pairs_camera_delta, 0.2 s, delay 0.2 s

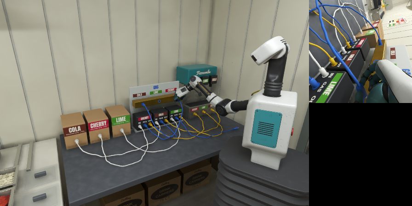R 185 -17 1607, -29 59 75, -86 18 -47, 4, tips 18 33 107, 19 59 108, 7 45 63, -10 43 55, -22 42 51. Base. Camera 753, 0 -94 -35

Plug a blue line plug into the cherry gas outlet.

position x=-4 y=-3 z=+9 rotation rx=+0.4 ry=+0.0 rz=-0.1 grip=-4 thumb thumb_x=+0 thumb_y=+7 thumb_z=-4 index index_x=+1 index_y=-9 index_z=-5 middle middle_x=+0 middle_y=+0 middle_z=+0 ring ring_x=+0 ring_y=+0 ring_z=+0 little little_x=+0 little_y=+0 little_z=+0 | base forward=+0 left=+0 turn_left=+0.0
